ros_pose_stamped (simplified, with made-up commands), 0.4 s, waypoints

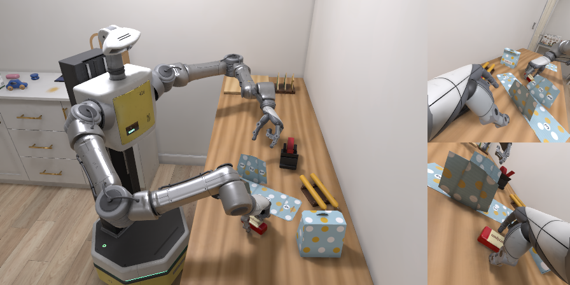R 740 -150 842, 2 7 -100, 25 97 7, 37, tips 13 14 134, 17 87 135, 7 47 81, -11 43 71. L 632 171 946, -15 -69 -71, -97 22 0, 48, tips 12 -7 134, 16 -95 135, 7 -47 80, -11 -44 72. Base. Camera 994 -846 1643, -42 72 -55, 87 50 -1
right_pose: {position: {x: 0.7396, y: -0.1504, z: 0.8418}, orientation: {x: 0.126, y: 0.991, z: 0.035, w: 0.004}}
right_gripper: {position: 0.0368}
right_thumb: {thumb_x: 0.0126, thumb_y: 0.0140, thumb_z: 0.1340}
right_index: {index_x: 0.0165, index_y: 0.0874, index_z: 0.1354}
right_middle: {middle_x: 0.0071, middle_y: 0.0468, middle_z: 0.0806}
right_ring: {ring_x: -0.0107, ring_y: 0.0432, ring_z: 0.0714}
left_pose: {position: {x: 0.6319, y: 0.1707, z: 0.9464}, orientation: {x: 0.576, y: -0.723, z: 0.238, w: 0.297}}
left_gripper: {position: 0.0476}
left_thumb: {thumb_x: 0.0115, thumb_y: -0.0072, thumb_z: 0.1337}
left_index: {index_x: 0.0161, index_y: -0.0950, index_z: 0.1350}
left_middle: {middle_x: 0.0067, middle_y: -0.0471, middle_z: 0.0799}
left_ring: {ring_x: -0.0108, ring_y: -0.0435, ring_z: 0.0715}
base: {forward: 0.0000, left: 0.0000, turn_left: 0.000}

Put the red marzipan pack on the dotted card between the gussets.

right_pose: {position: {x: 0.7399, y: -0.1499, z: 0.8422}, orientation: {x: 0.126, y: 0.991, z: 0.035, w: 0.004}}
right_gripper: {position: 0.0198}
right_thumb: {thumb_x: 0.0150, thumb_y: 0.0265, thumb_z: 0.1340}
right_index: {index_x: 0.0166, index_y: 0.0751, index_z: 0.1354}
right_middle: {middle_x: 0.0070, middle_y: 0.0472, middle_z: 0.0803}
right_ring: {ring_x: -0.0108, ring_y: 0.0433, ring_z: 0.0710}
left_pose: {position: {x: 0.6318, y: 0.1708, z: 0.9464}, orientation: {x: 0.576, y: -0.723, z: 0.238, w: 0.297}}
left_gripper: {position: 0.0474}
left_thumb: {thumb_x: 0.0116, thumb_y: -0.0079, thumb_z: 0.1336}
left_index: {index_x: 0.0162, index_y: -0.0943, index_z: 0.1349}
left_middle: {middle_x: 0.0067, middle_y: -0.0471, middle_z: 0.0800}
left_ring: {ring_x: -0.0107, ring_y: -0.0435, ring_z: 0.0716}
